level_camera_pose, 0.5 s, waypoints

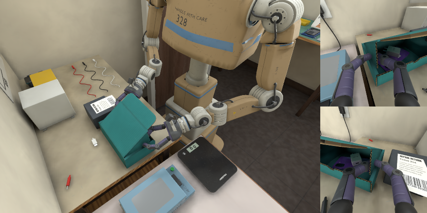R -185 585 550, -52 29 -80, -84 0 54, 0, tips 0 -8 145, 0 7 145. L -58 587 385, -91 29 -28, -30 0 96, 8, tips 0 12 145, 0 -12 145. Base. Camera 674, 0 71 70, 100 0 0
R454646387448529420416500554000t500500500i500500500 L485647346409529472470500596008t500500500i500500500 B500500500

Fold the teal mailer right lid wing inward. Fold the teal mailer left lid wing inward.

R454647387449531420416500554000t500508496i500487494 L493644349409529472470500596025t500509501i500491502
